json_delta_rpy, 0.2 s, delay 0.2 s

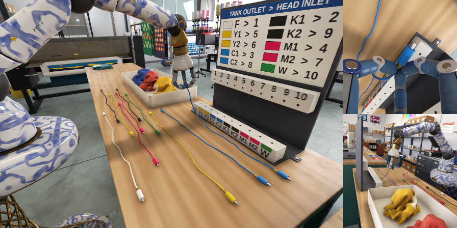R 688 27 967, 18 1 -98, 98 5 18, 2, tips 0 -13 132, 9 6 131, -2 2 132. Base. Camera 297 -583 1190, 41 80 -44, 88 -47 -3

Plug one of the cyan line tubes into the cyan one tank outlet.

{"arm": {"position": {"x": -5.0, "y": -37.6, "z": 18.3}, "rotation": {"roll": -5.9, "pitch": -7.1, "yaw": 12.4}, "grip": 0.00, "thumb": {"thumb_x": 0.0, "thumb_y": 1.1, "thumb_z": -0.4}, "index": {"index_x": -1.0, "index_y": -0.5, "index_z": -0.9}}}
